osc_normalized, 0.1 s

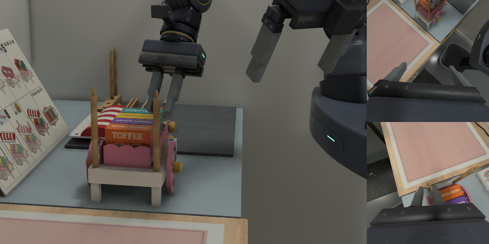R 514 114 186, 25 51 -82, 90 -43 0, 24. L 356 404 314, 22 -41 -88, -88 -47 0, 110. Base. Camera 546 1111 444, -7 -96 -28, -100 7 2

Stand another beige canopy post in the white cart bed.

[-0.015, -0.081, 0.079, 0.000, 0.000, -0.029, 0.46, 0.000, 0.000, 0.000, 0.000, 0.000, 0.000, -1.00, 0.000, 0.000, 0.000]
